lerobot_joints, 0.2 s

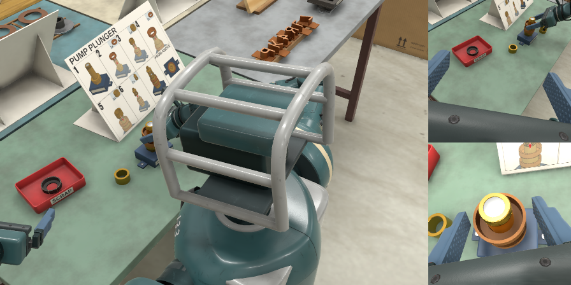R joints 53 78 -70 114 -141 35 48, 531 -341 99, 78 14 -61, 18 -98 0, 73. L joints 40 53 4 131 -81 79 -8, 388 181 375, 49 -77 -40, -87 -48 -15, 110. Torso joints 413. Base. Camera -194 427 1027, 40 -61 -69, -84 -54 -1
{"right_j1.pos": 53.3, "right_j2.pos": 77.7, "right_j3.pos": -70.4, "right_j4.pos": 113.8, "right_j5.pos": -140.7, "right_j6.pos": 34.7, "right_j7.pos": 48.4, "right_grip.pos": 67, "left_j1.pos": 40.3, "left_j2.pos": 53.1, "left_j3.pos": 4.2, "left_j4.pos": 131.4, "left_j5.pos": -81.2, "left_j6.pos": 79.0, "left_j7.pos": -7.9, "left_grip.pos": 100, "t1.pos": 413.5, "forward.pos": 0.0, "left.pos": 0.0, "turn_left.pos": 0.0}

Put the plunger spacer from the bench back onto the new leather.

{"right_j1.pos": 53.9, "right_j2.pos": 78.0, "right_j3.pos": -70.1, "right_j4.pos": 114.3, "right_j5.pos": -139.7, "right_j6.pos": 35.3, "right_j7.pos": 47.8, "right_grip.pos": 67, "left_j1.pos": 40.3, "left_j2.pos": 53.1, "left_j3.pos": 4.2, "left_j4.pos": 131.5, "left_j5.pos": -81.2, "left_j6.pos": 79.0, "left_j7.pos": -7.9, "left_grip.pos": 100, "t1.pos": 413.6, "forward.pos": -0.2, "left.pos": -0.1, "turn_left.pos": 0.0}
